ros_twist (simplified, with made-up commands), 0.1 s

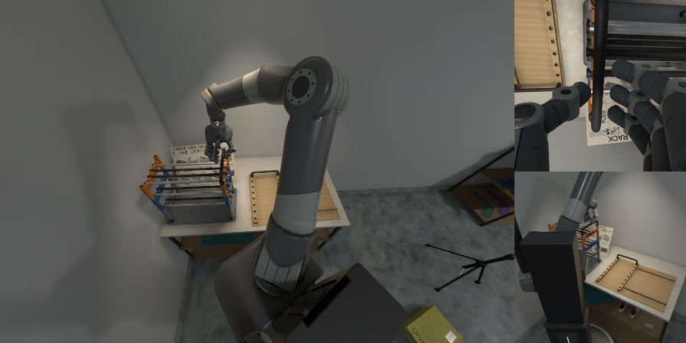R 580 -78 479, 5 8 -100, 53 84 9, 21, tips 0 -23 176, 30 21 178, 0 21 178, -30 21 178. Base. Head -35 50. Camera 3 113 1060, 52 -37 -77, -57 -82 0

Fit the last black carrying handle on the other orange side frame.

twist: {linear: {x: 0.021, y: -0.182, z: 0.056}, angular: {x: -0.01, y: -0.01, z: -0.40}}
gripper: {position: 0.020}
thumb: {thumb_x: 0.000, thumb_y: 0.000, thumb_z: 0.000}
index: {index_x: 0.000, index_y: 0.000, index_z: 0.000}
middle: {middle_x: 0.000, middle_y: 0.000, middle_z: 0.000}
ring: {ring_x: 0.000, ring_y: 0.000, ring_z: 0.000}
cmd_vel: {linear: {x: 0.000, y: 0.000}, angular: {z: 0.00}}
head: {pan: 0.00, tilt: 0.00}
